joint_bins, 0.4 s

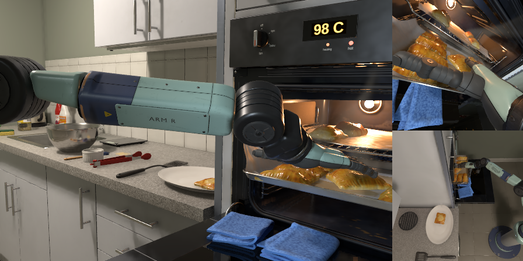R joints 51 48 2 46 39 44 -50, 607 -544 100, 29 -5 -96, 91 -31 29, 96, tips 123 3 33, 27 145 95, 4 154 101, -18 145 97, -38 124 85. Camera -6 -807 307, 72 68 -13, 69 -73 1

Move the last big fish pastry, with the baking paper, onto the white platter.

134 117 137 136 136 121 119 255 128 128 128 128 128 128 128 128 128 128 128 128 128 128 128
